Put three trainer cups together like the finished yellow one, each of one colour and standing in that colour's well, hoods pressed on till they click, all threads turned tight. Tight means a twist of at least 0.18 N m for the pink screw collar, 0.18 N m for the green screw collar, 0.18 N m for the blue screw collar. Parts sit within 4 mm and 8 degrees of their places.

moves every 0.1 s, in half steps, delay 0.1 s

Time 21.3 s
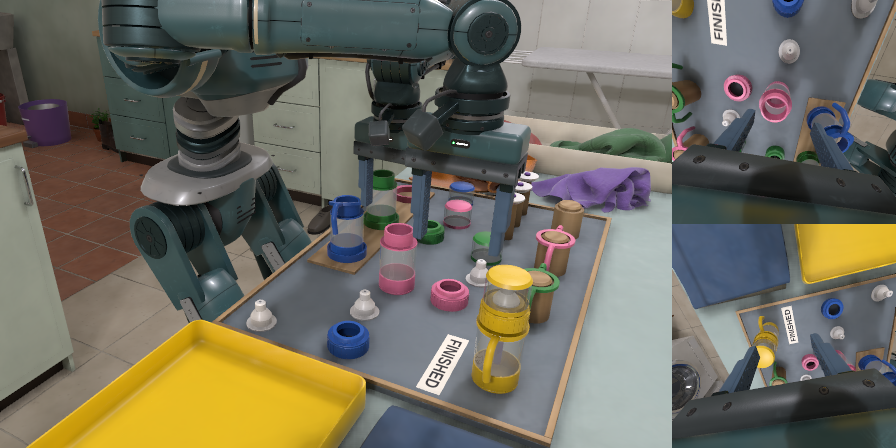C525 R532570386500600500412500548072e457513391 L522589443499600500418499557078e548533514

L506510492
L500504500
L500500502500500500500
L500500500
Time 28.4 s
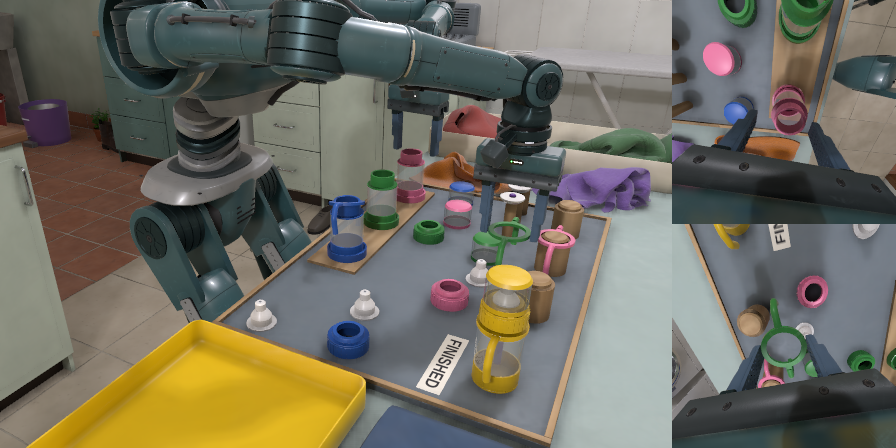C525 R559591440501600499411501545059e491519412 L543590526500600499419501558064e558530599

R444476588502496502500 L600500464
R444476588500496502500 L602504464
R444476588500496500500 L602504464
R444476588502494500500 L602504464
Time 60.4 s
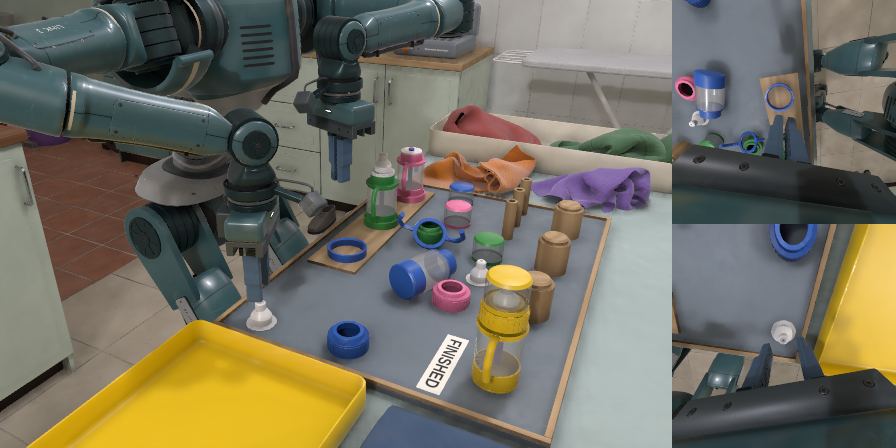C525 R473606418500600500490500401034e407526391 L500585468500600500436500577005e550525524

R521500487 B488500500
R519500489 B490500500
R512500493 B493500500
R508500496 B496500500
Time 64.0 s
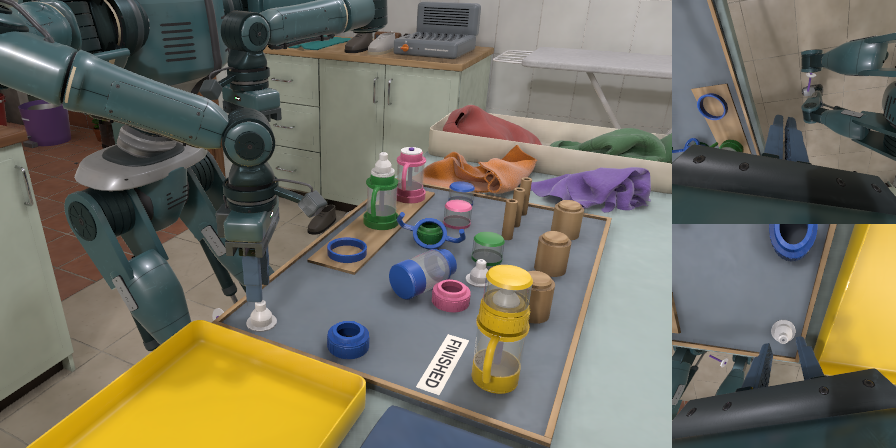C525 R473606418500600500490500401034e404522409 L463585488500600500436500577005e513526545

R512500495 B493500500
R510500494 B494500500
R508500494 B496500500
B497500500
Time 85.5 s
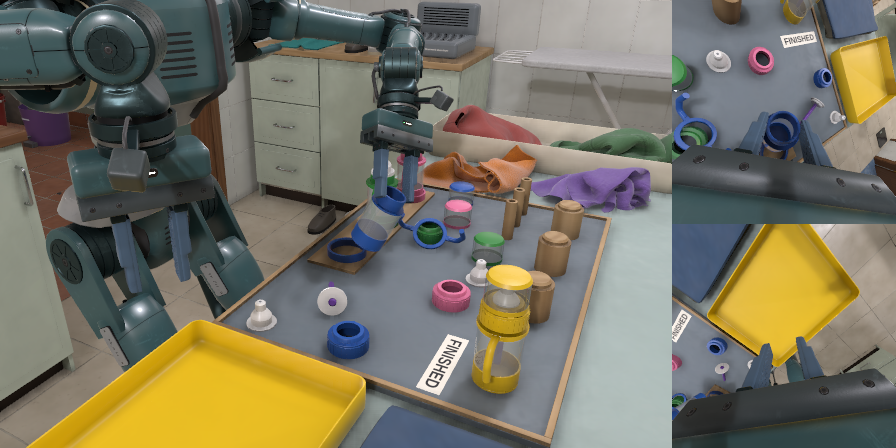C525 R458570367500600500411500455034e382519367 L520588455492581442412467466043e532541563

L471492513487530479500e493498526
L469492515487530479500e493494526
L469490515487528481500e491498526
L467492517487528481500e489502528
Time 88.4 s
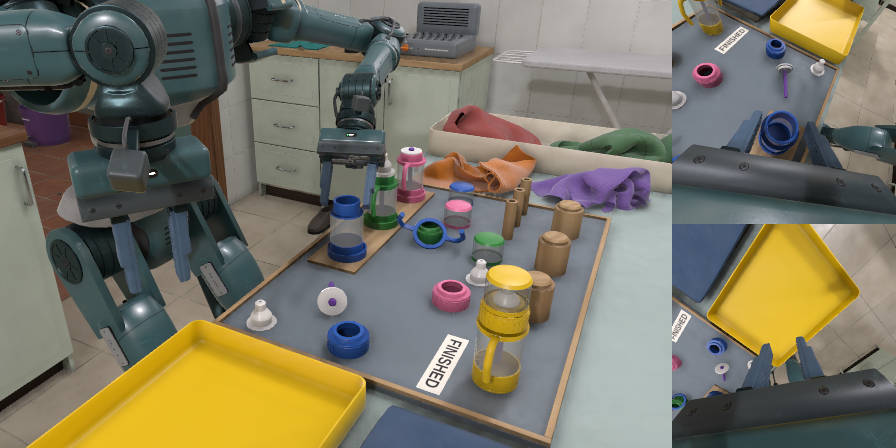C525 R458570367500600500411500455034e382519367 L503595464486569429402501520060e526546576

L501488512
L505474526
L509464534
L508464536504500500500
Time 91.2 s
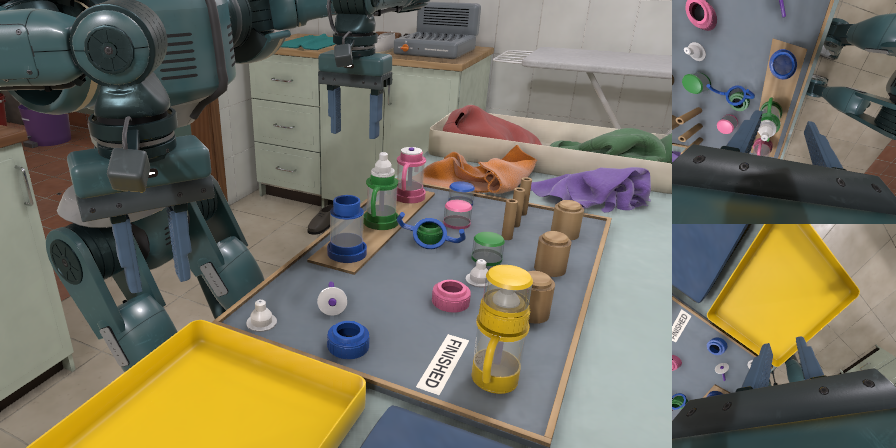C525 R458570367500600500411500455034e382519367 L508572482499600500411499546060e535518553

L540542466491504522500
L556550460487506529500
L564552467485506531500
L563546477483506529500
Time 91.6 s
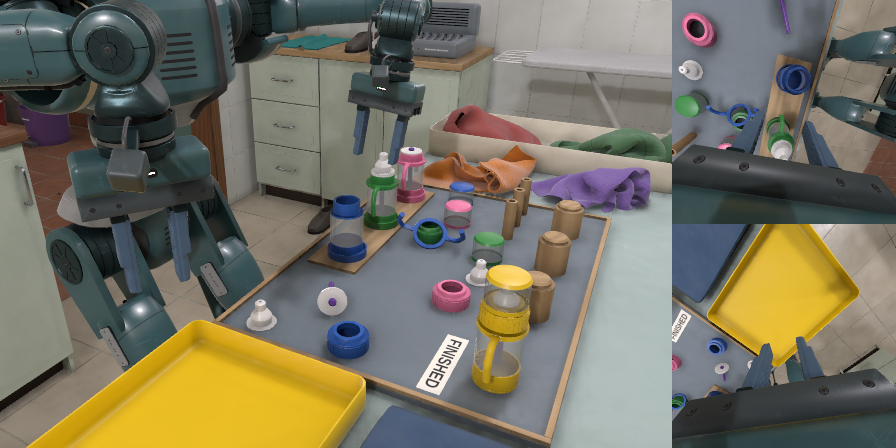C525 R458570367500600500411500455034e382519367 L519581474479597492415485550044e536528554

L561542487481506529500
L556538496479506529500
L546538506479504529500
L535536514481504529500
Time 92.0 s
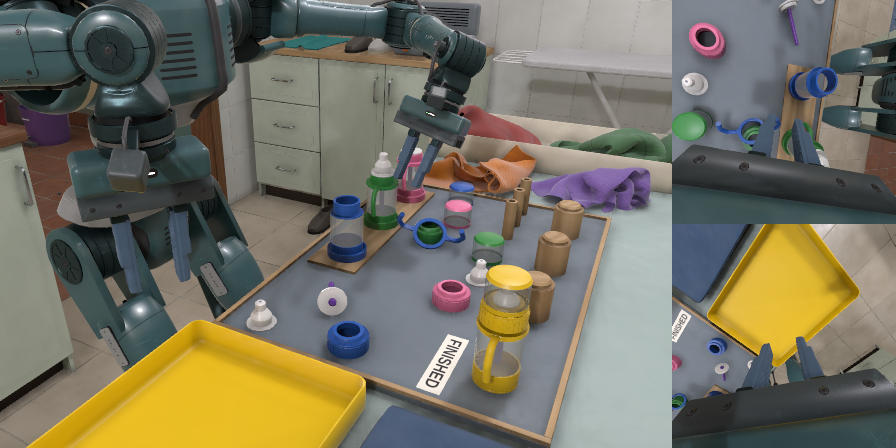C525 R458570367500600500411500455034e382519367 L531590473457588479421475557024e534537558

L525536521481504529500
L515538525481504529500
L505538526483502529500
L497536526483502529500
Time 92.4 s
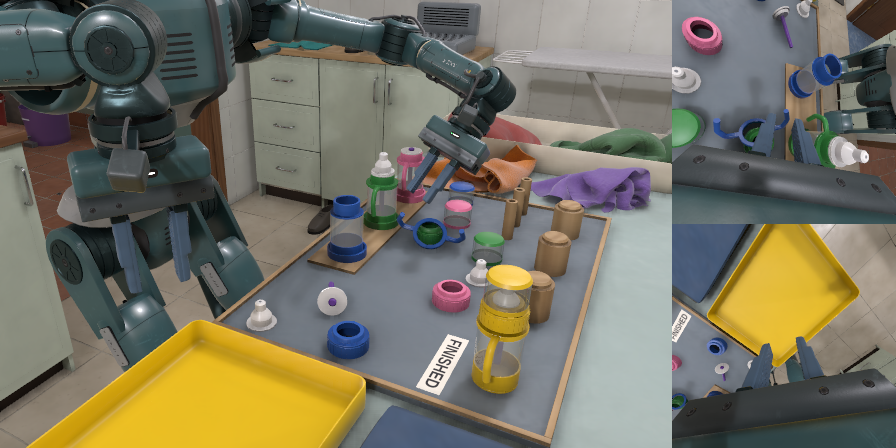C525 R458570367500600500411500455034e382519367 L535598478438572468430467563024e532546560

L493528524485502523500
L493520518489502516500
L496510510496500508500
hold
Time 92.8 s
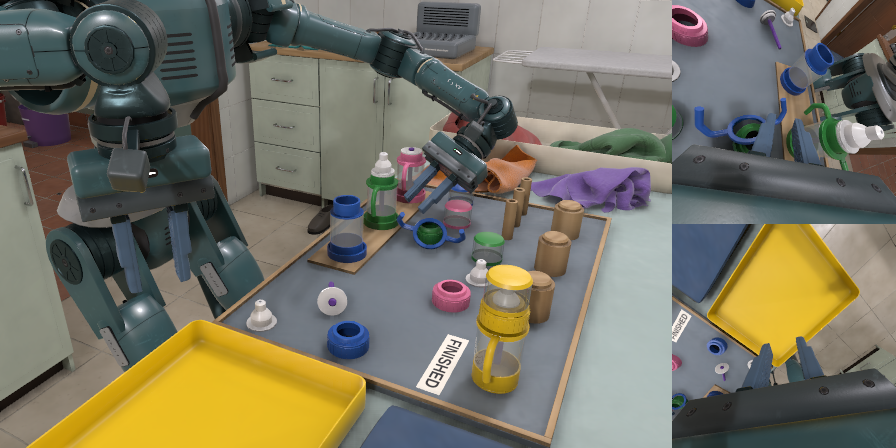C525 R458570367500600500411500455034e382519367 L534603482429561464435464566024e530550562

hold
hold
L486512493500500502500
L475524487
L471528485
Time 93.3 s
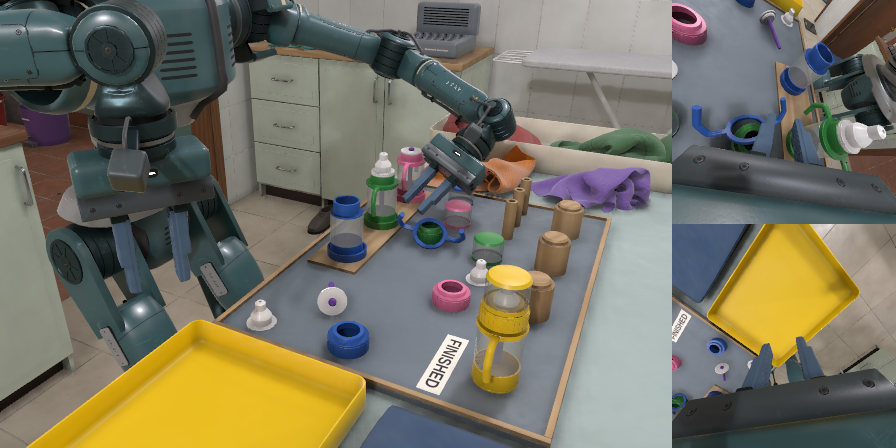C525 R458570367500600500411500455034e382519367 L532605481429560463435463566024e530552561

L473524487
L480516491
L490508494
L496504498
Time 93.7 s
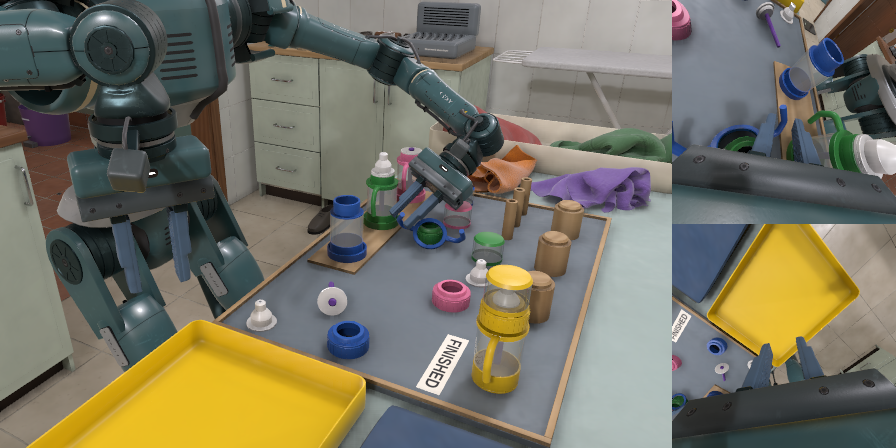C525 R458570367500600500411500455034e382519367 L527609479429560463435463566024e529554561

hold
L500500500500500500482
hold
hold
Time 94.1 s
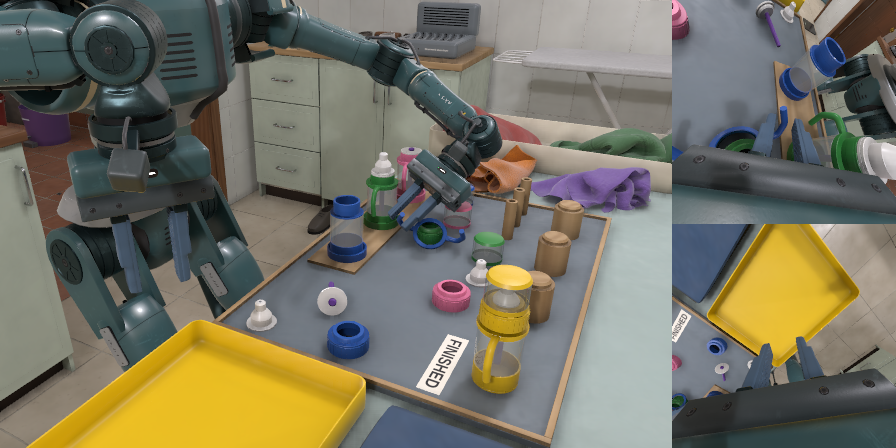C525 R458570367500600500411500455034e382519367 L526610478429560463435462566016e529554561

hold
hold
L502494500
L504486498e504488500
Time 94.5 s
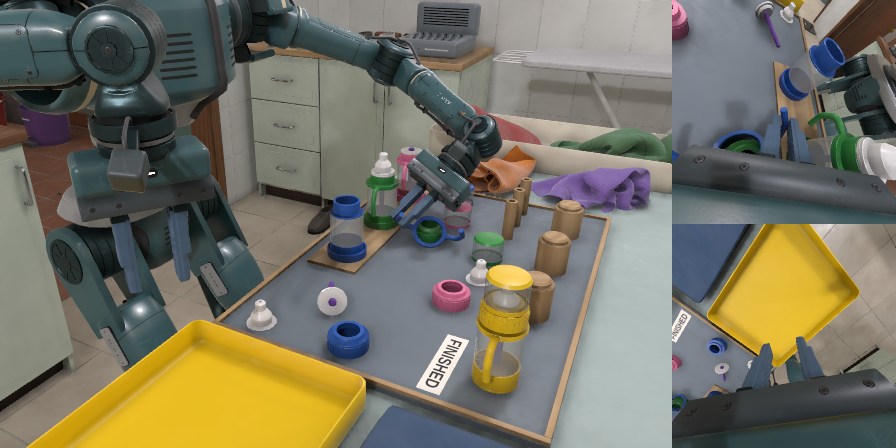C525 R458570367500600500411500455034e382519367 L526609478428560463435462566011e529554561

L506474492e508482494
L511462486
L513456485
L515458485
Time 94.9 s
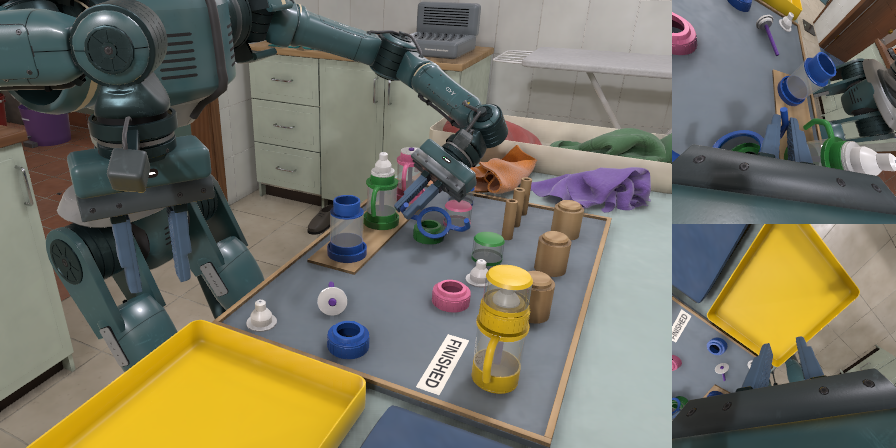C525 R458570367500600500411500455034e382519367 L528603476429560463435462566011e530551560

L508474490
hold
hold
hold
L501496488508496502500
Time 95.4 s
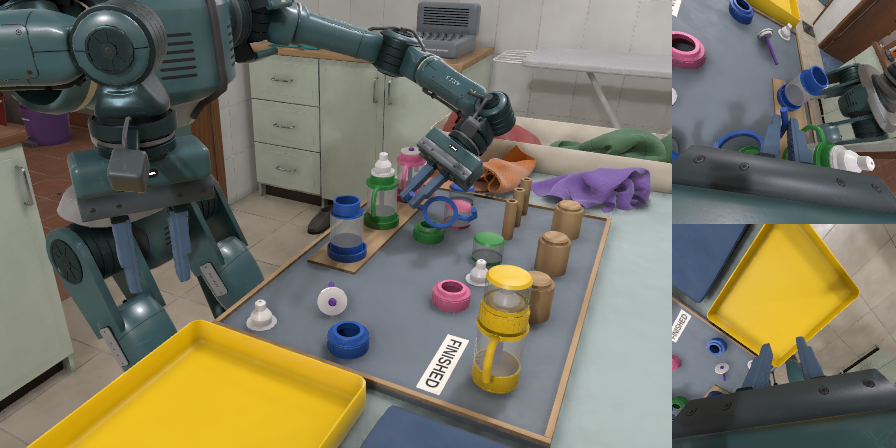C525 R458570367500600500411500455034e382519367 L530598475428560464435462566011e531549559

L499490474514492503500
L496486462522488503500
L494486456528484503500
L492490454530482503500
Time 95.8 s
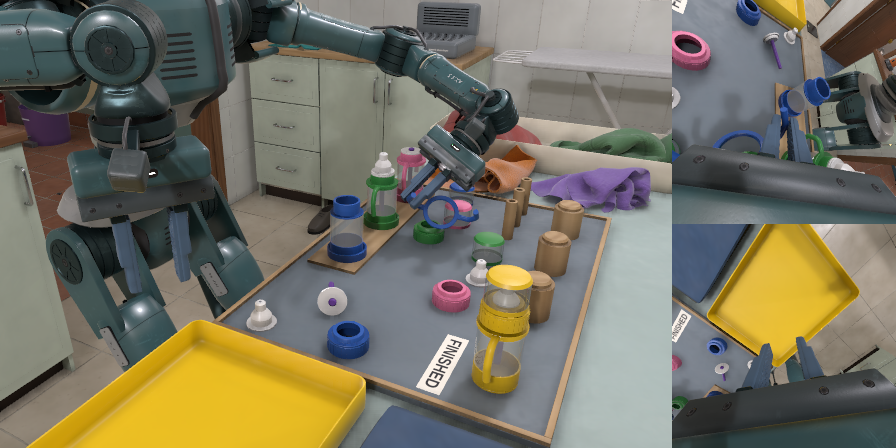C525 R458570367500600500411500455034e382519367 L529596469429562466432453556011e533547552

L490492454530480505500
L490496458530478507500
L490498462528478507500
L490502464528478505500
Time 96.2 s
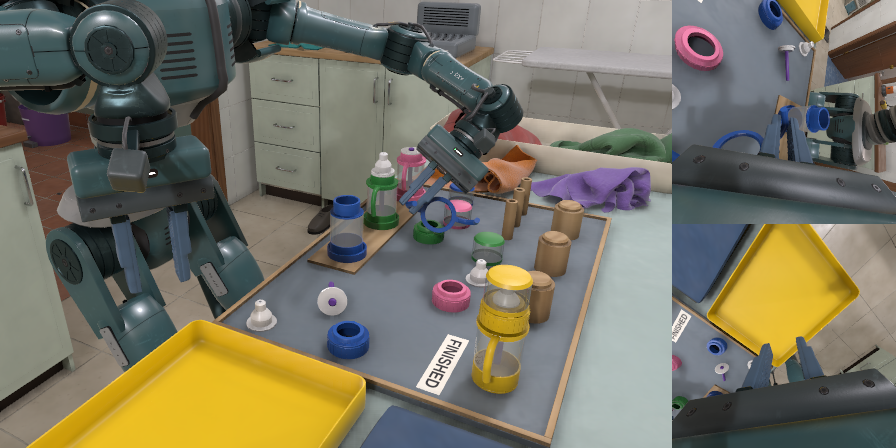C525 R458570367500600500411500455034e382519367 L527595459431566471428439532011e535545542

L489504466528476505500
L489506468526476507500
L489508470526476509500
L489510470526476509500
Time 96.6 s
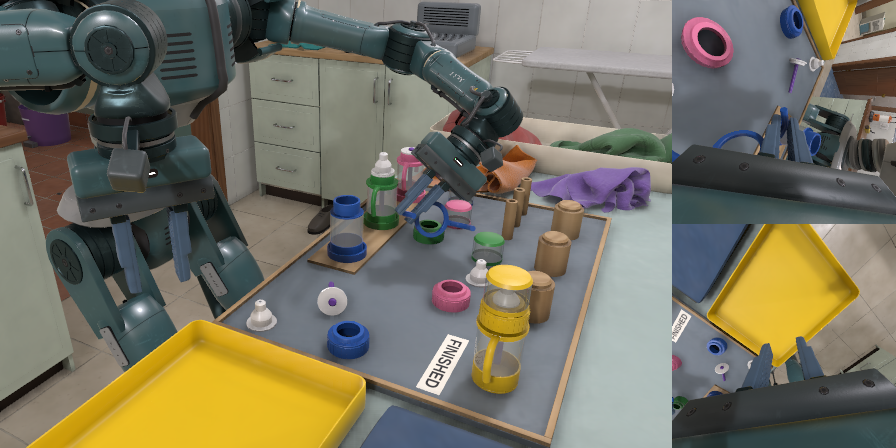C525 R458570367500600500411500455034e382519367 L525596452432568472428431506011e535544535

L489514472528476507500
L489514474528476507500
L489514475526476507500
L489516475526478507500
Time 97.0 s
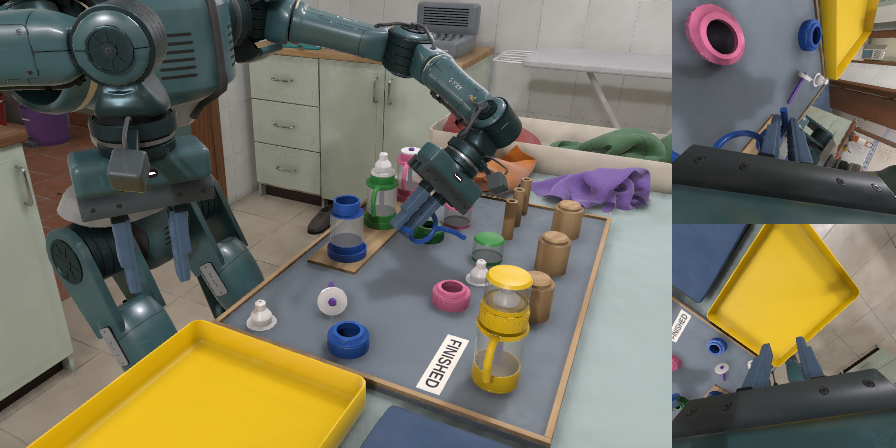C525 R458570367500600500411500455034e382519367 L522598445433569475434428479011e534544528

L491518478528478507500
L489518479528478509500
L489518479528476509500
L489518481528478507500
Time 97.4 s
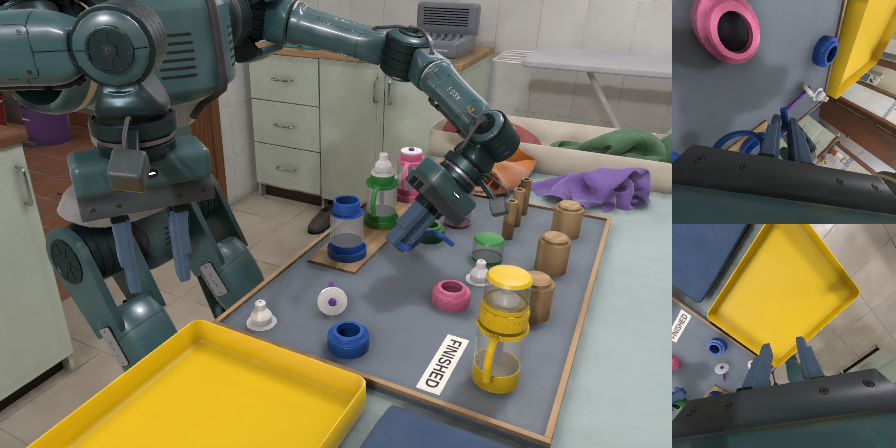C525 R458570367500600500411500455034e382519367 L520602440432570478445431453011e532545521

L491520484528478507500
L491520486528480507500
L490518490528480505500
L492514492522484505500
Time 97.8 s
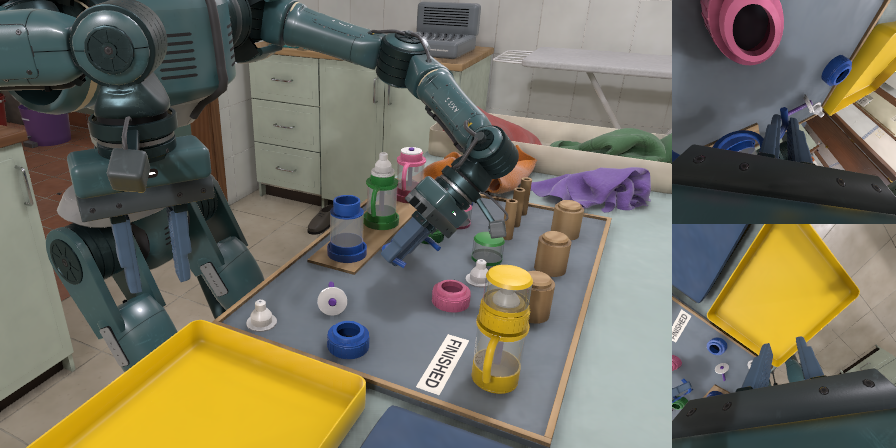C525 R458570367500600500411500455034e382519367 L518607437431570482458441431011e530546514

L496510494516490503500
L496506498508496502500
hold
L500500500500500500500
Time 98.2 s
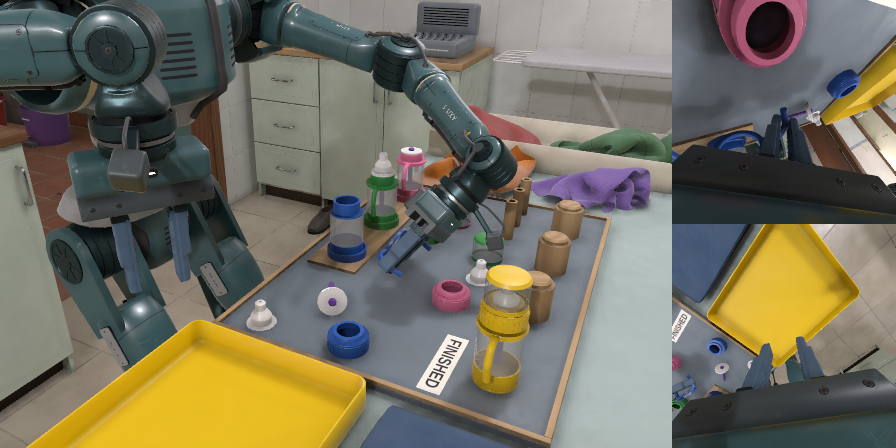C525 R458570367500600500411500455034e382519367 L517608436431570484464447423011e528546512

hold
hold
hold
L500516502504500502500
L500530502508502502500
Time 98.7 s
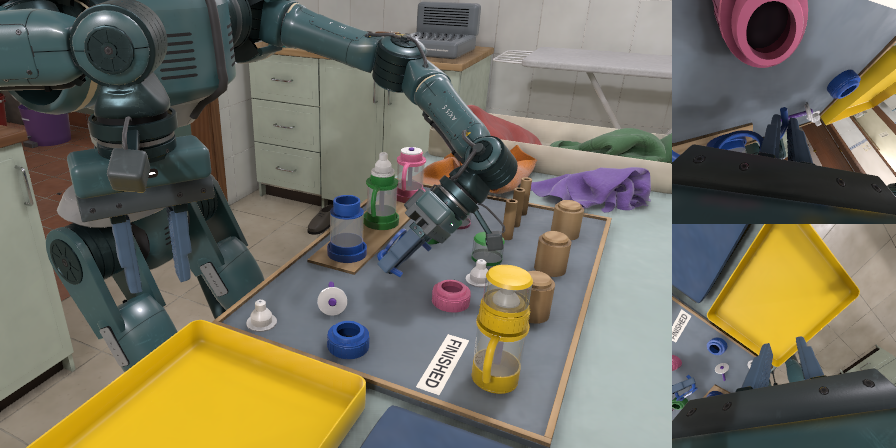C525 R458570367500600500411500455034e382519367 L517610436431570485464448422011e528547511

L498532500
L500522500502502500500
L502516500
L500510500
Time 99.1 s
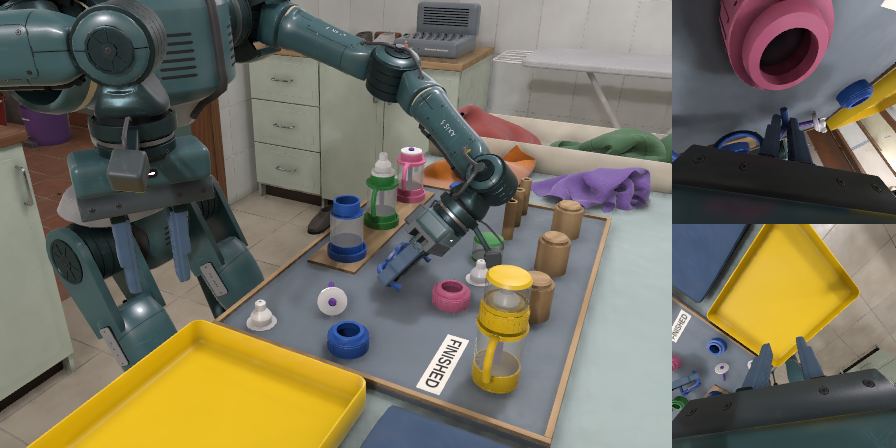C525 R458570367500600500411500455034e382519367 L517615436430570488464450422011e525550507

hold
L500500500500500500510
hold
hold
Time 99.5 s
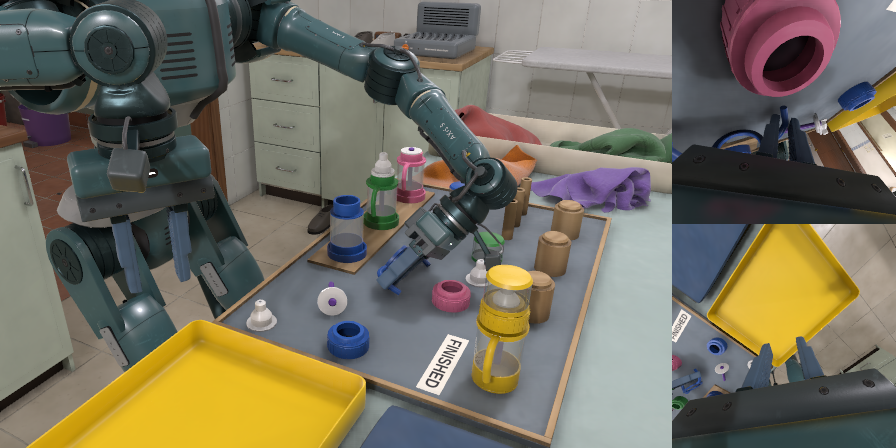C525 R458570367500600500411500455034e382519367 L517616436430570488463450422021e525551506

hold
L502498500
L508492502
L516482503
L526468503
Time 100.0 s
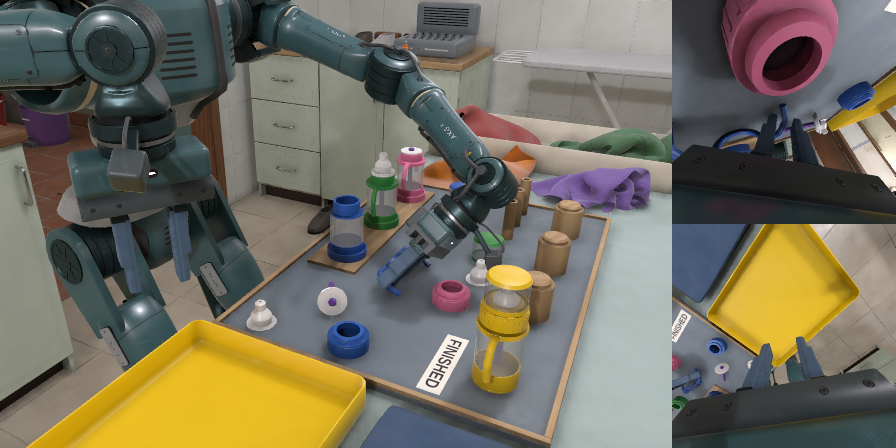C525 R458570367500600500411500455034e382519367 L518614436430570488463450422021e525550506

L530458503
L530454505
L528456505
L518472503
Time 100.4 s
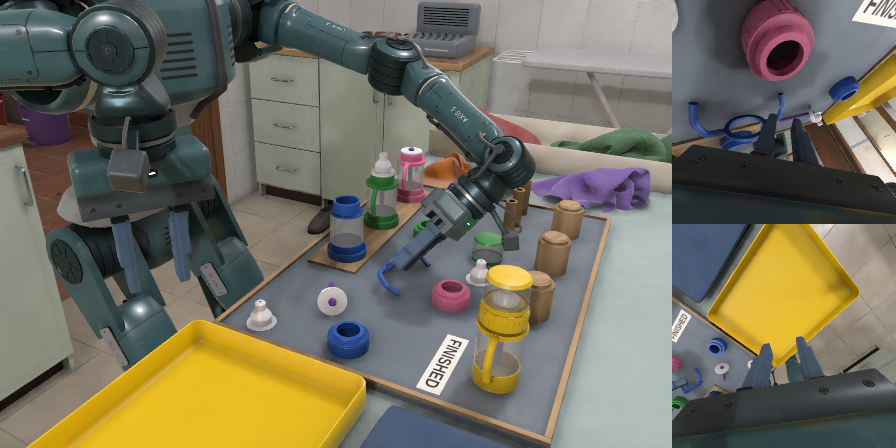C525 R458570367500600500411500455034e382519367 L524605437430570488464450422021e527545507

hold
L498500500
hold
hold
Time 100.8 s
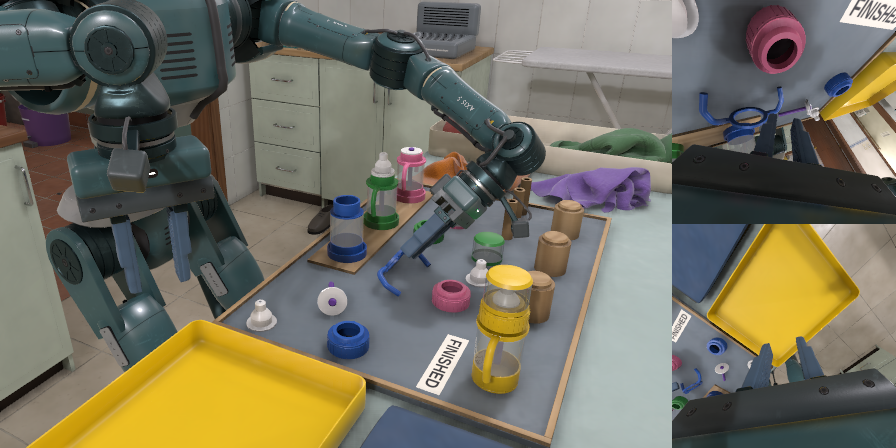C525 R458570367500600500411500455034e382519367 L526603438430570488463450422021e527544507

L496502492502498492507
L491506484505496484500
L485506477507494474500e508468506
L479506475505492466500e512458507
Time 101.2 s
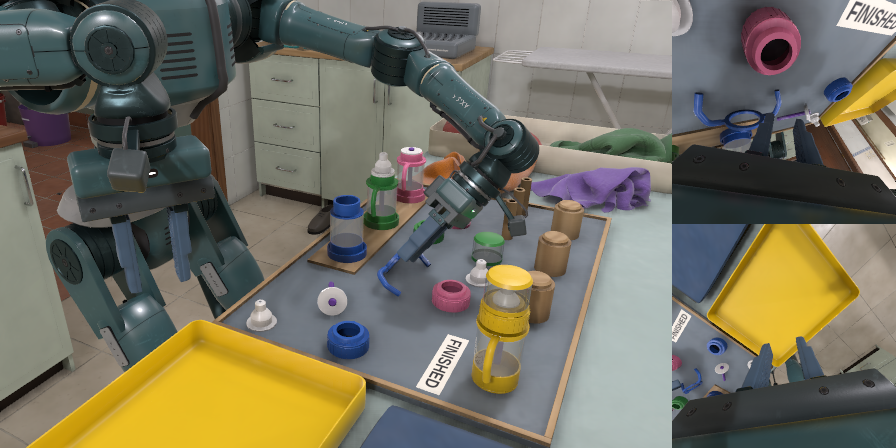C525 R458570367500600500411500455034e382519367 L524604434438578488460457419028e528541507

Re498500500 L475506477504494462500e512456507
L475504483502496464500e508452502
L476502495502498464500e506448502
Re500502500 L480498503500500462500e506446504
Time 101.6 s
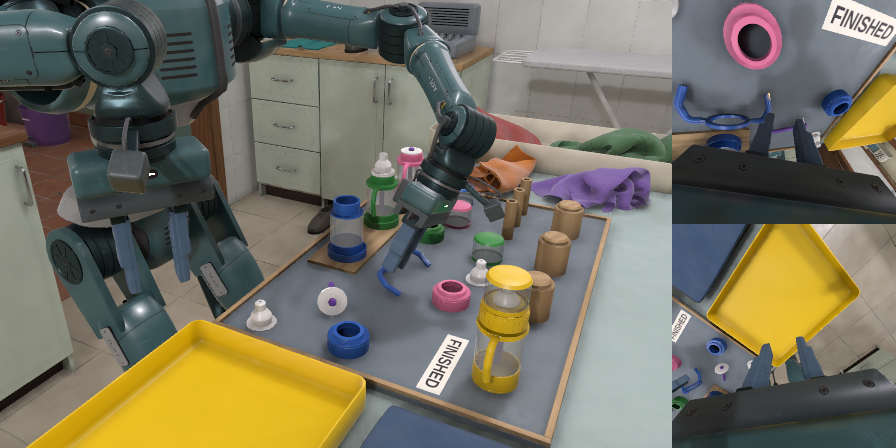C525 R458570367500600500411500455034e382519367 L519605431460591489454469417028e529533508

L483502511502502462500e500450500
L491502516506502462500
L499500516506502462500
L503502516507500466500
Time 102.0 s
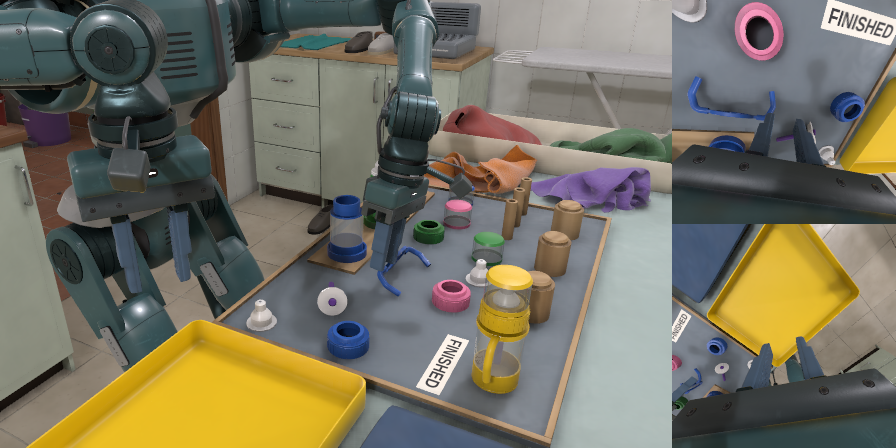C525 R458570367500600500411500455034e382519367 L516605434491599492446488417028e528519507

L507500514507498472500
L506500508505498480500
L504500504502500490500
L502500502
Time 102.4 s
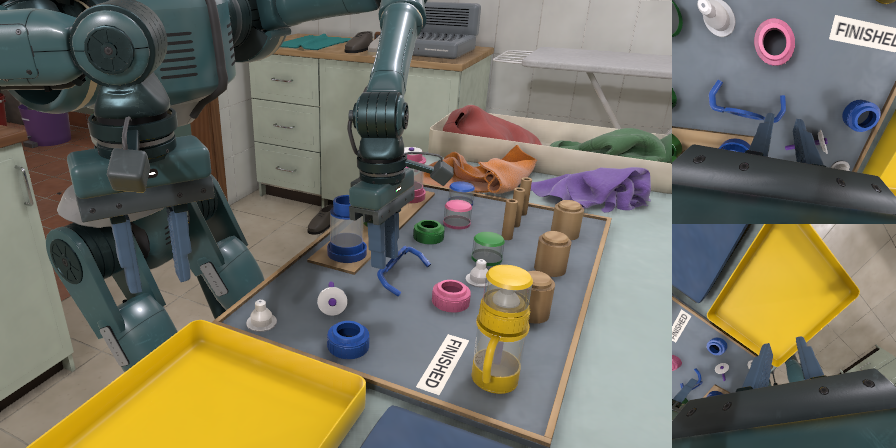C525 R458570367500600500411500455034e382519367 L517605436506600496445500416028e526513503

hold
hold
L502512500500498500500
L506524500502498502500
L508530500502498504500
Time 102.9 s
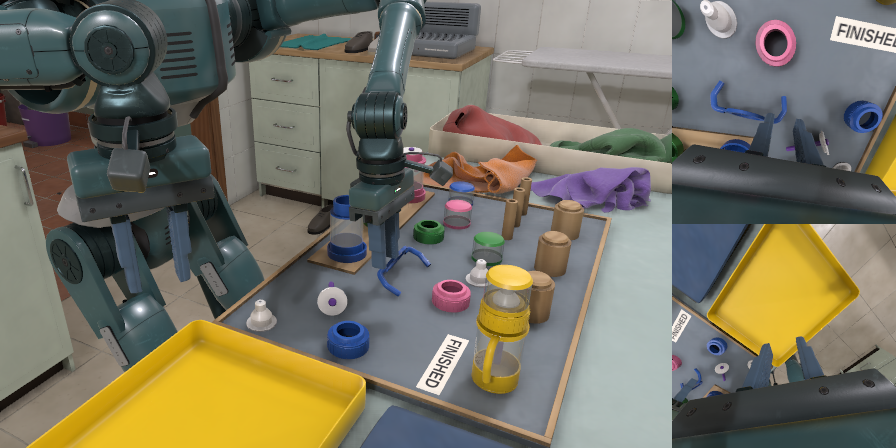C525 R458570367500600500411500455034e382519367 L518607436506600496446500416028e526515503

L506532500502496502500
L504536498
L502540498500500500500
L502532500
